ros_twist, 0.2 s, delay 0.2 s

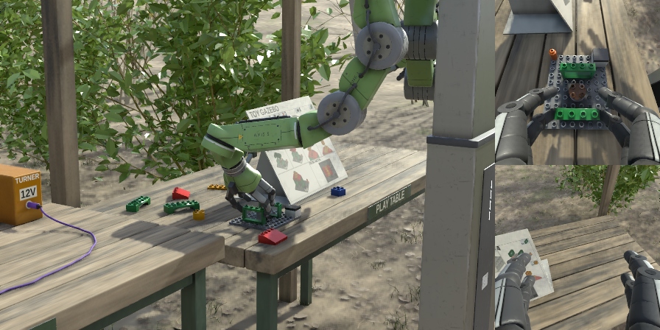R 354 -618 339, 77 -26 -58, -31 -95 1, 126, tips 18 -74 147, 18 74 147, -18 74 147, -18 -74 147. L 397 104 54, -1 -63 -78, -100 3 0, 57, tips 18 36 147, 18 -36 147, -18 -37 146, -18 38 147. Base. Camera -629 1782 585, 52 -83 -21, -85 -53 0

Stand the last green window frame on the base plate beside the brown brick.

right_twist: {linear: {x: 0.000, y: 0.000, z: 0.000}, angular: {x: 0.00, y: 0.00, z: 0.00}}
right_gripper: {position: 0.126}
right_thumb: {thumb_x: 0.000, thumb_y: 0.000, thumb_z: 0.000}
right_index: {index_x: 0.000, index_y: 0.000, index_z: 0.000}
right_middle: {middle_x: 0.000, middle_y: 0.000, middle_z: 0.000}
right_ring: {ring_x: 0.000, ring_y: 0.000, ring_z: 0.000}
left_twist: {linear: {x: 0.000, y: 0.000, z: 0.000}, angular: {x: 0.00, y: 0.00, z: 0.00}}
left_gripper: {position: 0.065}
left_thumb: {thumb_x: 0.000, thumb_y: 0.027, thumb_z: 0.000}
left_index: {index_x: 0.000, index_y: -0.028, index_z: -0.002}
left_middle: {middle_x: 0.000, middle_y: -0.024, middle_z: 0.003}
left_ring: {ring_x: 0.000, ring_y: 0.024, ring_z: 0.003}
cmd_vel: {linear: {x: 0.000, y: 0.000}, angular: {z: 0.00}}
